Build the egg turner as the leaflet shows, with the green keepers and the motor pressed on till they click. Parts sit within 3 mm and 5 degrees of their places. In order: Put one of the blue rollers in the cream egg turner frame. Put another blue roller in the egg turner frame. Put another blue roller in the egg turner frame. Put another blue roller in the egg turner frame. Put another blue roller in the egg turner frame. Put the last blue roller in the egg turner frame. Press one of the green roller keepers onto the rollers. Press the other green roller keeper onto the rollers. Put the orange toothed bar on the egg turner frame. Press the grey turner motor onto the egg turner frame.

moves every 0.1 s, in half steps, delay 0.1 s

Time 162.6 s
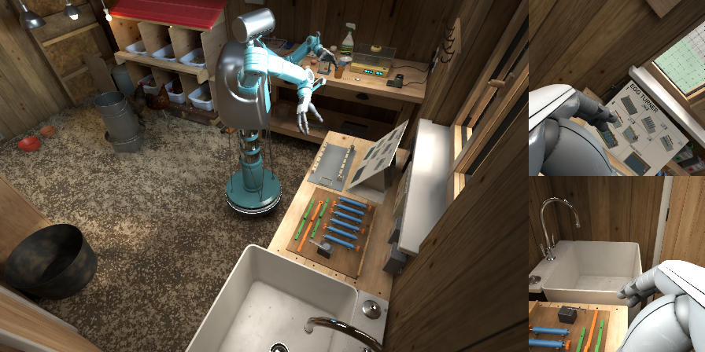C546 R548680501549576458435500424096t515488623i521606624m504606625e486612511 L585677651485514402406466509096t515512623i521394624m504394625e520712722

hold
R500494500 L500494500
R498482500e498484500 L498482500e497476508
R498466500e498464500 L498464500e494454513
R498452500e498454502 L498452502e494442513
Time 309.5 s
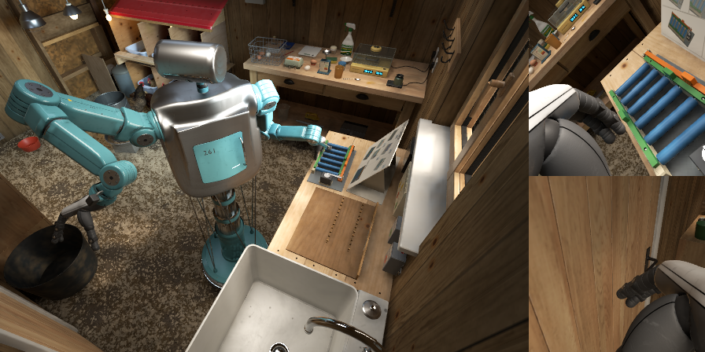C546 R371657342487576437402500519096t515488623i521606624m504606625e350588401 L561735517500600501458500409058t515490624i524417625m507416626e492707533

hold
hold
hold
hold
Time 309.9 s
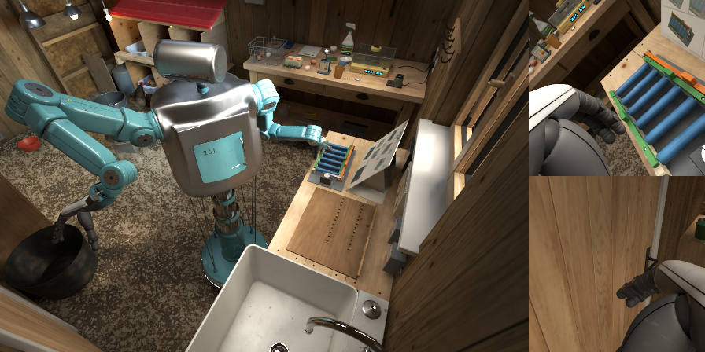C546 R371657342487576437402500519096t515488623i521606624m504606625e350589401 L561735517500600501458500409058t515490624i524417625m507416626e492707533

hold
hold
hold
hold
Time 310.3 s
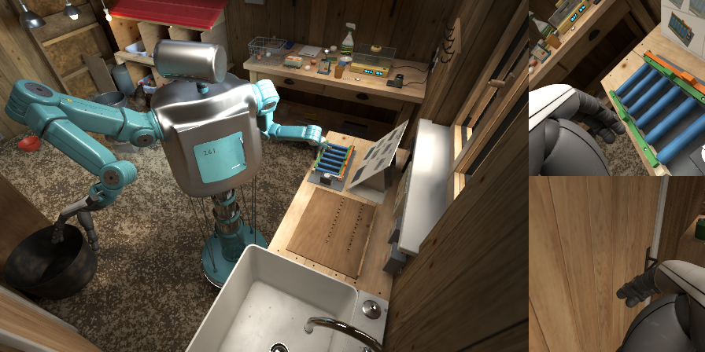C546 R371657342487576437402500519096t515488623i521606624m504606625e350589401 L561735517500600501458500409058t515490624i524417625m507416626e492707533

done
